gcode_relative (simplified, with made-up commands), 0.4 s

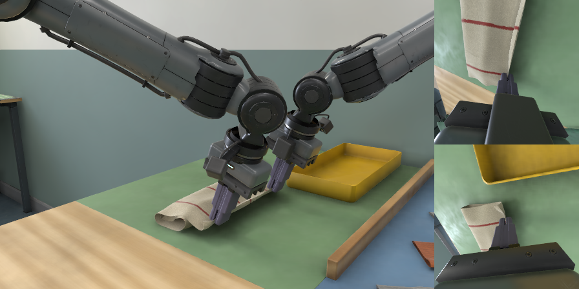R 194 -116 36, 33 12 -93, -88 -32 -36, 2. L 131 58 36, 34 12 -93, -88 -32 -36, 2. Base. Camera -384 374 315, 83 -50 -25, -52 -85 -1

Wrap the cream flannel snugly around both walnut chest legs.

T1 G91 G1 X0.3 Y-0.7 Z-14.3 A0.3 B-1.0 C0.0 S16.9
T2 G91 G1 X0.6 Y0.4 Z-13.1 A0.1 B-0.7 C0.1 S13.0
